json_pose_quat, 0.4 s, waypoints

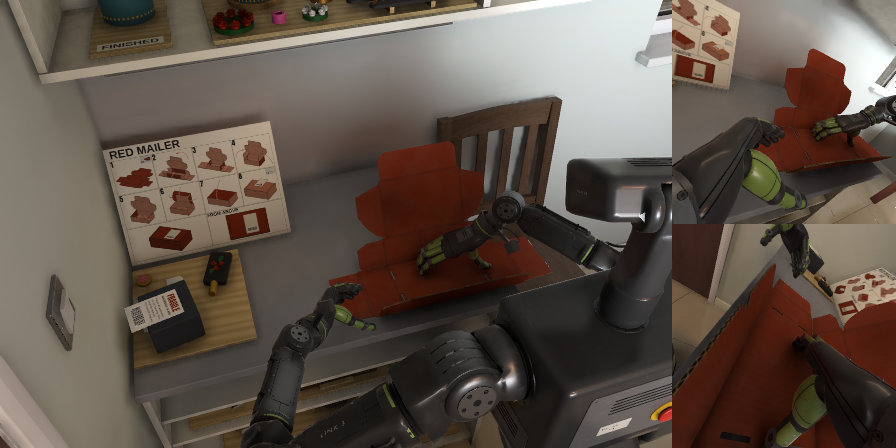R 503 -34 778, 3 1 -100, 20 98 2, 96, tips 15 -36 106, 21 129 107, 4 130 108, -12 131 104, -31 124 84. L 411 237 850, 3 -86 -50, -100 1 -8, 89, tips 15 5 124, 21 -99 126, 4 -99 125, -13 -99 122, -28 -99 105. Base. Camera -335 487 1794, 72 -19 -66, -29 -96 -3
{"right": {"position": [0.503, -0.034, 0.778], "rotation": [0.016, 0.101, 0.995, 0.008], "gripper": 0.096, "thumb": [0.015, -0.036, 0.106], "index": [0.021, 0.129, 0.107], "middle": [0.004, 0.130, 0.108], "ring": [-0.012, 0.131, 0.104], "little": [-0.031, 0.124, 0.084]}, "left": {"position": [0.411, 0.237, 0.850], "rotation": [0.330, 0.595, -0.630, 0.374], "gripper": 0.089, "thumb": [0.015, 0.005, 0.124], "index": [0.021, -0.099, 0.126], "middle": [0.004, -0.099, 0.125], "ring": [-0.013, -0.099, 0.122], "little": [-0.028, -0.099, 0.105]}, "base": [0.000, 0.000, 0.000]}

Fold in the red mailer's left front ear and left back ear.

{"right": {"position": [0.498, -0.039, 0.762], "rotation": [0.005, 0.095, 0.995, -0.022], "thumb": [0.015, -0.033, 0.109], "middle": [0.007, 0.109, 0.117], "ring": [-0.012, 0.130, 0.105], "little": [-0.031, 0.125, 0.083]}, "left": {"position": [0.413, 0.198, 0.827], "rotation": [0.334, 0.590, -0.634, 0.373], "thumb": [0.015, 0.006, 0.125], "index": [0.021, -0.098, 0.125], "ring": [-0.013, -0.099, 0.121]}}
